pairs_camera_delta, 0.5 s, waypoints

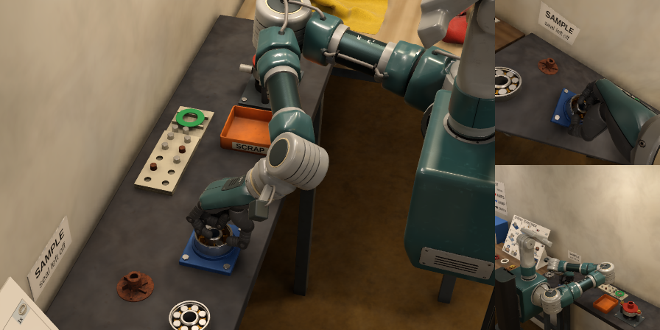R -47 125 1344, -9 79 61, -92 -30 24, 13, tips 17 26 106, 17 65 108, 6 44 73, -10 41 63, -22 40 56. Camera 1025, 1 -74 -67

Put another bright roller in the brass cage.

position x=-3 y=-13 z=-3 rotation rx=+0.0 ry=-0.4 rz=-0.4 grip=-3 thumb thumb_x=+0 thumb_y=+3 thumb_z=+0 index index_x=+1 index_y=+0 index_z=+0 middle middle_x=+0 middle_y=+0 middle_z=+2 ring ring_x=+0 ring_y=+0 ring_z=+2 little little_x=+0 little_y=+0 little_z=+2
